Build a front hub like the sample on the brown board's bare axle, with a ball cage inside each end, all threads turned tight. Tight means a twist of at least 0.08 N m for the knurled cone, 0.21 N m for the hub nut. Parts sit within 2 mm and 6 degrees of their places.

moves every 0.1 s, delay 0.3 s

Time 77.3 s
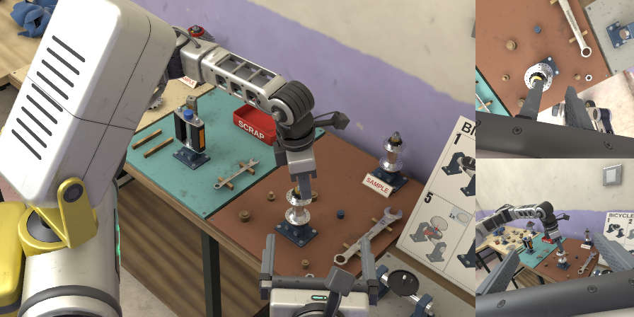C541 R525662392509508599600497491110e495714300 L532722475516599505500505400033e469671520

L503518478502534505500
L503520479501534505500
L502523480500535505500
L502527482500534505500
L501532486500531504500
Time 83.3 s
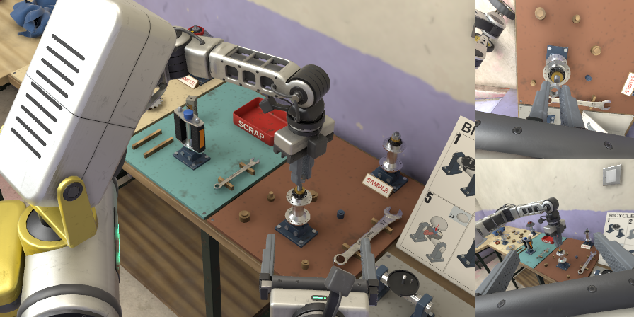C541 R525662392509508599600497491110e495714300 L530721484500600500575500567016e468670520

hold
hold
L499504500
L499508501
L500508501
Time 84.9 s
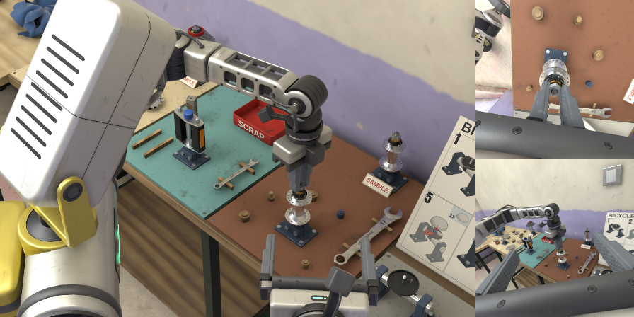C541 R525662392509508599600497491110e495714300 L530727485500600499588500547016e467673521

L499501500500560500500e501498499
L499501500501560500500
L499501500500559500500
L499501500500559500500
L498501500500559500500
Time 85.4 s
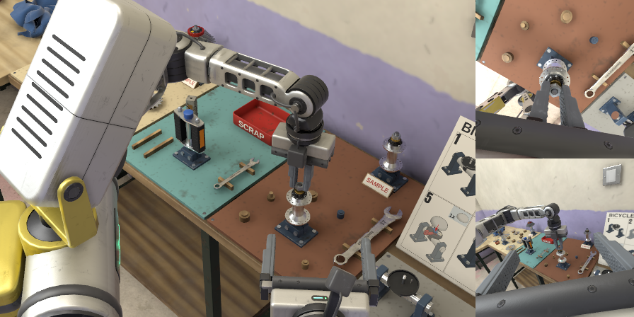C541 R525662392509508599600497491110e495714300 L530727485500600500587500451016e467673521

L498501500500559500500e501498499
L498501500501560501500
L498501501501560501500
L499501501500559501500
L499501501500559500500
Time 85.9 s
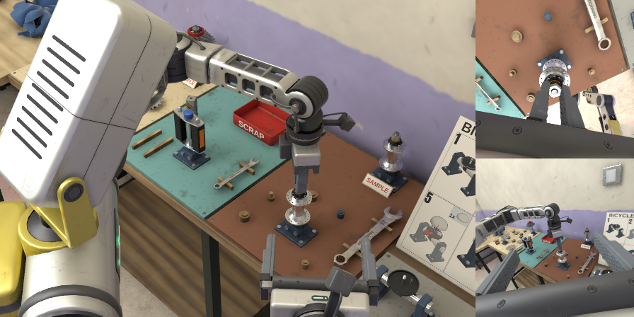C541 R525662392509508599600497491110e495714300 L530727484500600500483500401016e468673520

L499501501500559500500
L499501501501559501500e500499500
L499501501501560500500
L500501501500560500500
L500501501500559500500
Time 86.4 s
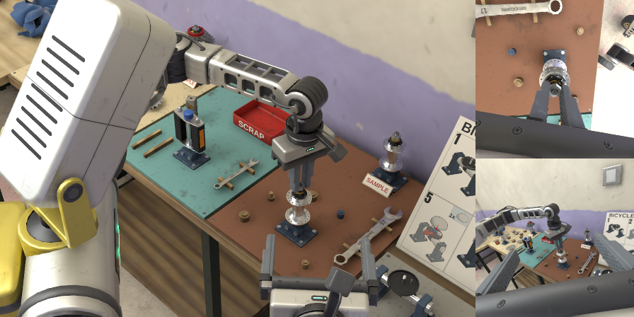C541 R525662392509508599600497491110e495714300 L530727484500600500407500462016e467674521

L500501501500559500500e499498500
L500501501501559500500
L500501501501559500500
L501501501500560500500
L501501500500560500500
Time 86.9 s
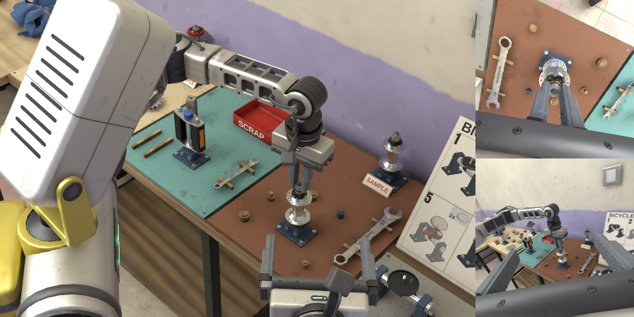C541 R525662392509508599600497491110e495714300 L530727484500600500426500567016e467673521

L501501500500555500500
L501501500500534500500e500498499
L501501500500512500500
hold
hold
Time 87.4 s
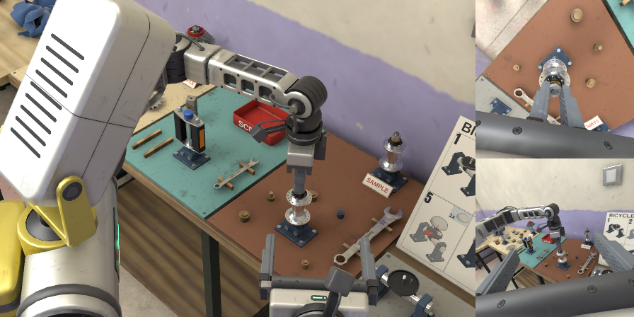C541 R525662392509508599600497491110e495714300 L530727484500600500526500597016e467674521

L501501500500475500510
L501501500500450500500
L500500499500441500500
L500499499500441500500e500498499
L500500500500440500500
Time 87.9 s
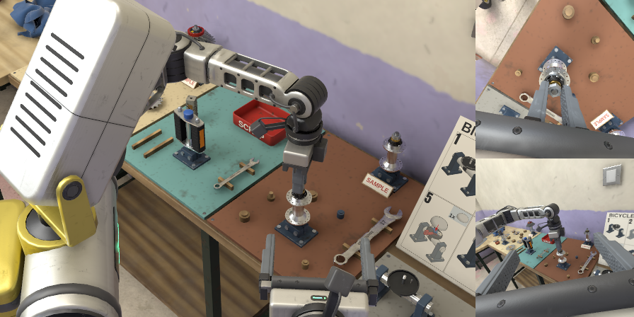C541 R525662392509508599600497491110e495714300 L530727484500600500522500597026e467673521

L500500500500440500500
L500500500500441500500
L500499500500441500500e501498499
L500500500500440500500
L500500500500440500500
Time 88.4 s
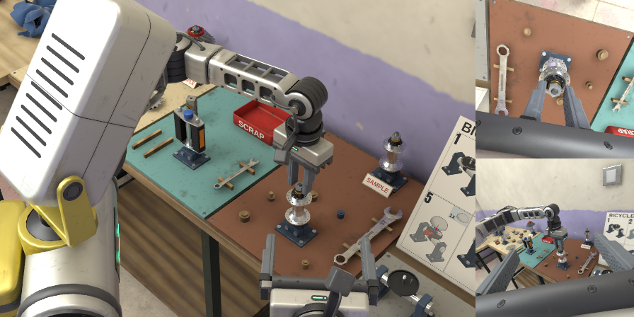C541 R525662392509508599600497491110e495714300 L530727484500600500415500553026e467674521

L500500500500441500500
L500500500500441500500e499498500
L500500500500440500500
L500499500500440500500
L500500500500441500500
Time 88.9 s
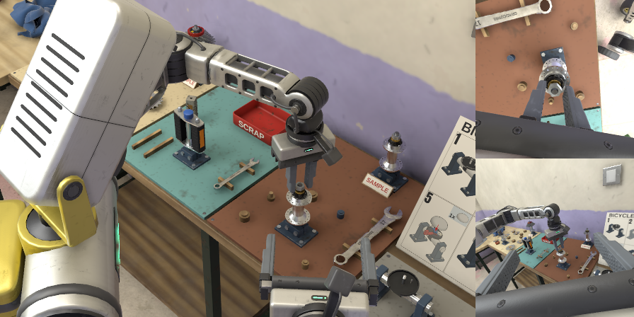C541 R525662392509508599600497491110e495714300 L530727484500600500410500457026e468674520

L500500500500441500500
L500500500501440500500e499496500
L500500500501440500500
L500499500500441500500
L500500500500441500500
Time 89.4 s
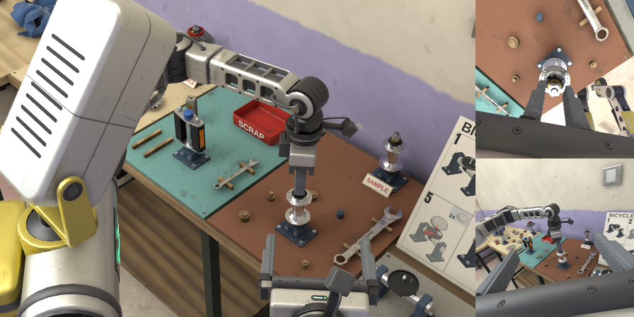C541 R525662392509508599600497491110e495714300 L530727484500600500500500400026e468674520

L500500500500440500500
L500500500500440500500
L500500500500441500500e498498501
L500500500500449500487
L500500500500490500500
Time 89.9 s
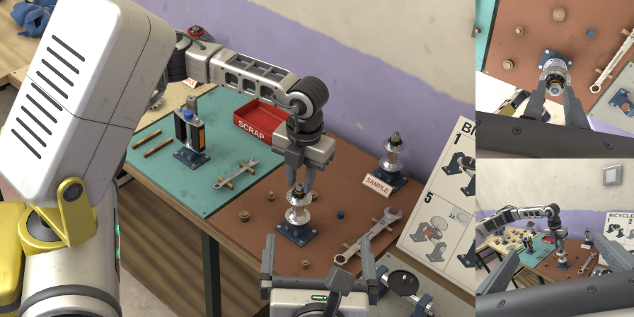C541 R525662392509508599600497491110e495714300 L530727484500600500590500457026e468673520

L500501500500535500500
L500501500500556500500
L500500500500559500496
L500500500500559500500e501498499
L500501500500560500500
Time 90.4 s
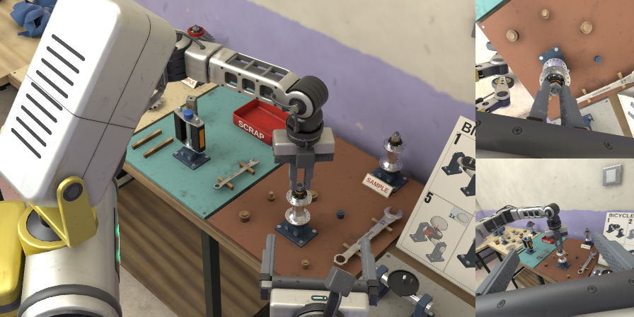C541 R525662392509508599600497491110e495714300 L530727484500600500600500495017e467673521

L500501500500560500500
L500501500500559500500
L500501500500559500500
L500500500500560500500e500499500
L500500500500560500500
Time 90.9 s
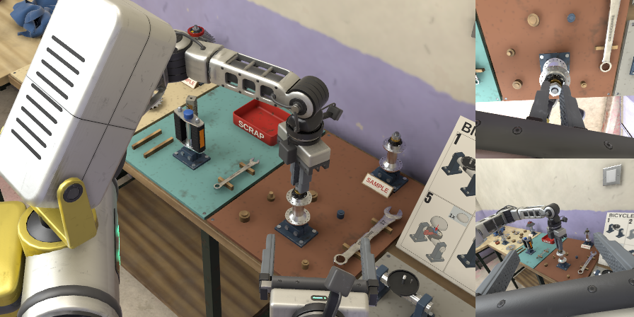C541 R525662392509508599600497491110e495714300 L530727484500600500538500408016e468673520

L500501500500560500500
L500501500500559500500
L500501500500559500500e499498500
L500501500500560500500
L500501500500560500500
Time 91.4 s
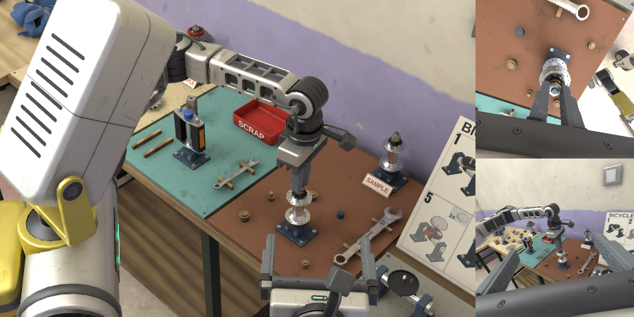C541 R525662392509508599600497491110e495714300 L530727484500600501433500426016e468673520

L500501500500559500500
L500500500500559501500
L500500500500560501500
L500501500500560500500e499498500
L500501500500559500500
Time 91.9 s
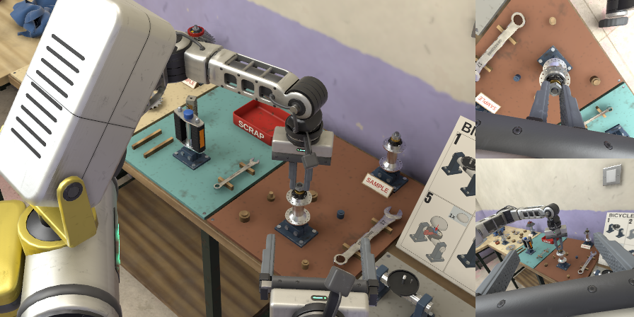C541 R525662392509508599600497491110e495714300 L530727484501600500404501528016e467673521

L500501500500559500500
L500500500500560500500
L500500500500556500500
L500500500500535500500
hold
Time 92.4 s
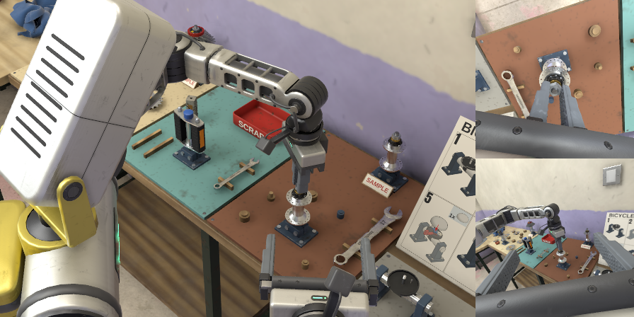C541 R525662392509508599600497491110e495714300 L530727484501600500495500600016e467674521

hold
hold
L500500500500475500510e500496499
L500500500500450500500
L500500500500441500500
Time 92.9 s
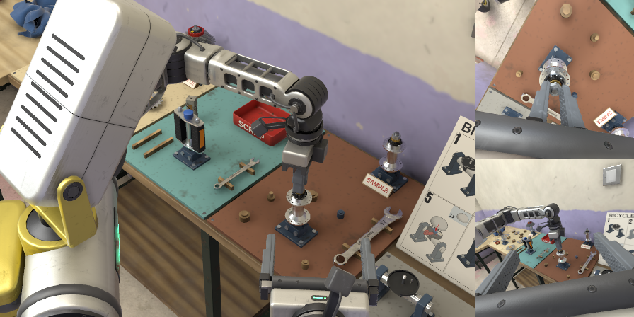C541 R525662392509508599600497491110e495714300 L530727484500600500536500593016e467674521

L500500500500441500500
L500500500500441500500
L500500500500441500500
L500500500500440500500e500498500
L500500500500440500500
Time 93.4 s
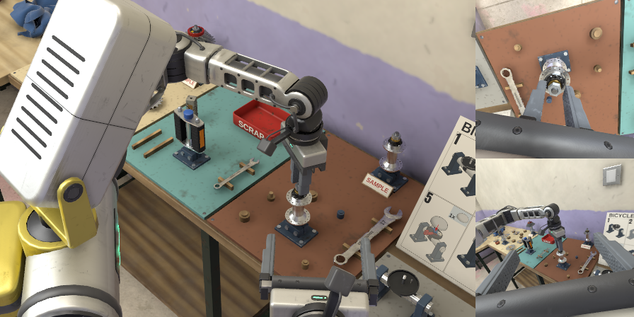C541 R525662392509508599600497491110e495714300 L530727484501600500447500585026e467674521

L500500500500441500500
L500501500500441500500
L500500500500440500500e499498500
L500500500500440500500
L500500500500441500500
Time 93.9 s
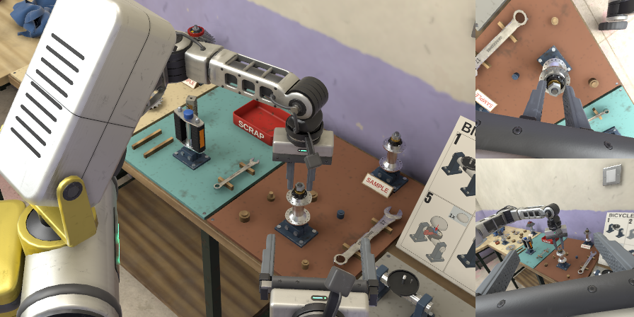C541 R525662392509508599600497491110e495714300 L530727484500600501400500500026e468673520

L500500500500441500500
L500500500500440499500
L500500500500440499500e499497500
L500500500500441500500
L500499500500441500500
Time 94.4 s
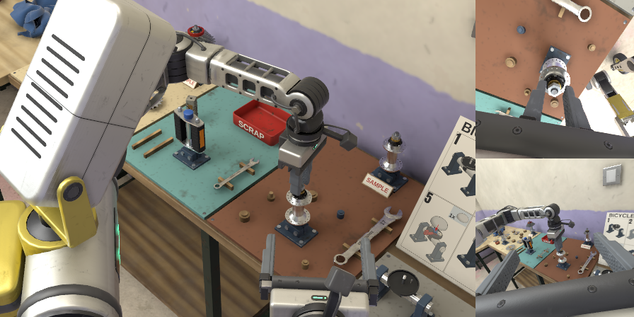C541 R525662392509508599600497491110e495714300 L530727484500600500467500406026e468674520

L500500500500440500500
L500500500500440500500
L500500500500441500500e500499500
L500500500500441500500
L500500500500440500500
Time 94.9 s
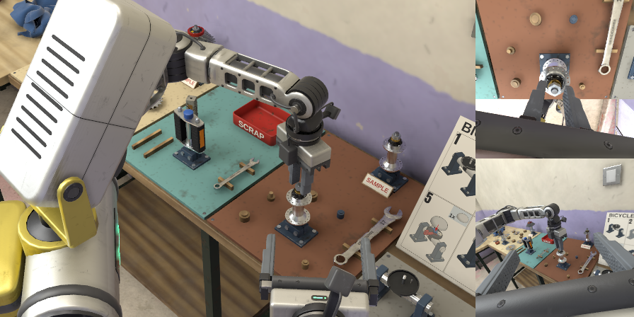C541 R525662392509508599600497491110e495714300 L530727484500600500563500422026e467673521

L500501500500448500487e499497500
L500500500500490500500
L500500500500535500500
L500500500500556500500
L500500500500560500496
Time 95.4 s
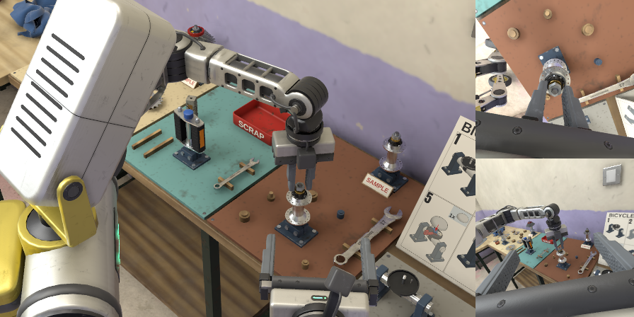C541 R525662392509508599600497491110e495714300 L530727484500600500598500518017e467673521

L500500500500560500500
L500500500500559500500
L500500500500559500500e501497499
L500500500500560500500
L500500500500560500500
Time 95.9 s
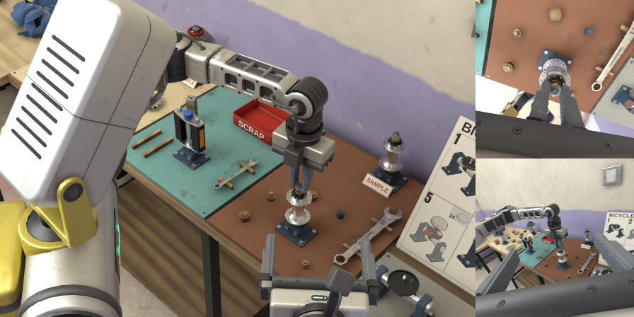C541 R525662392509508599600497491110e495714300 L530727484500600500575500433016e467673521

L500500500500559500500
L500500500500559500500
L500500500500560500500
L500500500500560500500e500499500
L500500500500560500500
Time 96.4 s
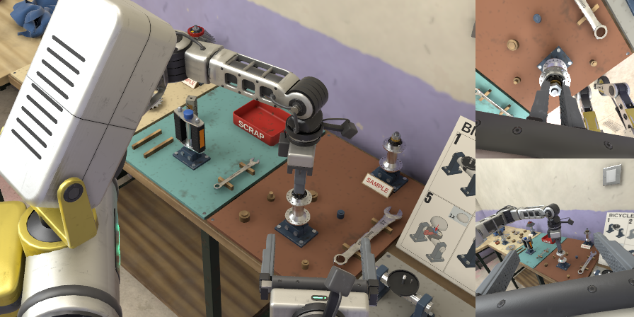C541 R525662392509508599600497491110e495714300 L530727484500600500473500404016e467673521

L500500500500559500500
L500500500500559500500
L500500500500560500500e499499500
L500500500500560500500
L500500500500559500500
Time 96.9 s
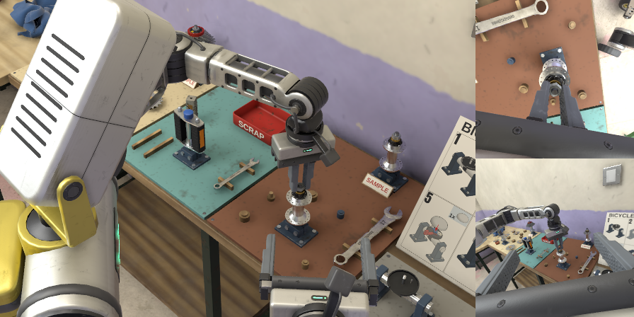C541 R525662392509508599600497491110e495714300 L530727484500600500400500494016e467674521

L500500500500559500500
L500500500500560500500e501498499
L500500500500560500500
L500500500500559500500
L500500500500555500500
